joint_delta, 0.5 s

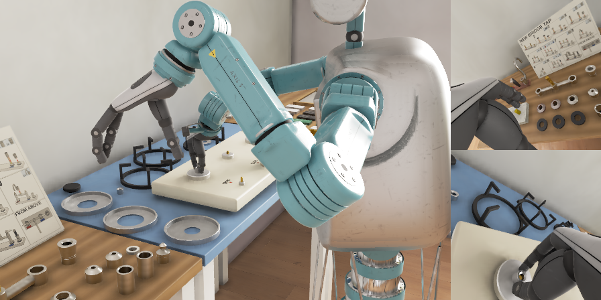R joints 82 23 -87 105 44 -114 126, 502 -135 76, 0 0 -100, 63 -78 0, 7, tips 12 31 124, 15 61 126, 6 44 67. L joints 13 81 42 115 79 -105 29, 389 488 341, 0 0 -100, -97 -25 0, 96, tips 15 12 123, 21 -106 124, 4 -106 125. Torso joints 263. Base. Camera 42 1247 628, 25 -91 -33, -97 -26 -2

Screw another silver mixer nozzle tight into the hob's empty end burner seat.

R572502453497551551479513t502492501i500511499m500501503 L500501500500501500500500 B500500500
